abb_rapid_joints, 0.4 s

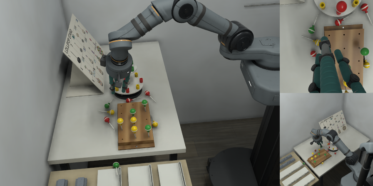R joints 1 -20 48 72 -43 70 56, 692 55 158, 15 -31 -94, -70 -70 13, 36. Torso joints 781. Base. Camera 522 1007 906, 6 -77 -63, -100 -4 -4
MoveAbsJ [0.5,-19.7,48.4,72.3,-43.0,69.8,55.9], vmax, fine, tool0;
g_MoveTo 36.2;
Set_torso [781.2];
Set_base [0.0,0.0,0.0];

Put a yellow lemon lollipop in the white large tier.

MoveAbsJ [-4.4,-24.6,48.0,76.4,-43.1,69.2,48.8], vmax, fine, tool0;
Set_base [0.0,-0.1,0.0];
